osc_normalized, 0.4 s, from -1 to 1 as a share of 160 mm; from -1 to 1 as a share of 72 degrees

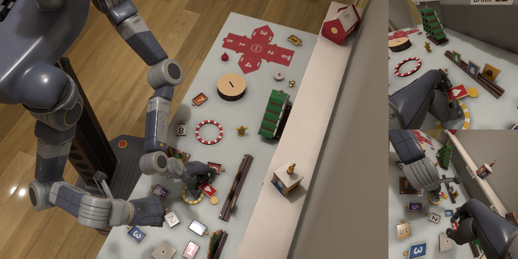R 329 -360 155, 0 0 -100, 84 54 0, 7, tips 15 31 124, 15 62 125, 6 44 75, -10 40 66, -22 39 59. L 448 -189 2, 37 -33 -87, -53 -84 9, 18, tips 18 -26 106, 16 -73 107, 6 -44 66, -10 -42 58, -21 -41 53. Base. Camera 566 -665 1208, -14 49 -86, 98 21 -4

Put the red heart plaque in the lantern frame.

[0.000, 0.000, 0.000, 0.000, 0.000, 0.000, 0.84, 0.000, 0.000, 0.000, 0.000, 0.000, 0.000, 0.000, 0.000, 0.000, 0.000, 0.000, 0.000, 0.000, 0.000, 0.000, 0.003, 0.001, 0.026, 0.000, 0.000, 0.000, 0.70, 0.000, 0.000, 0.000, 0.000, 0.000, 0.000, 0.000, 0.000, 0.000, -0.006, -0.006, -0.007, 0.000, 0.000, 0.000, 0.000, 0.000, 0.000]
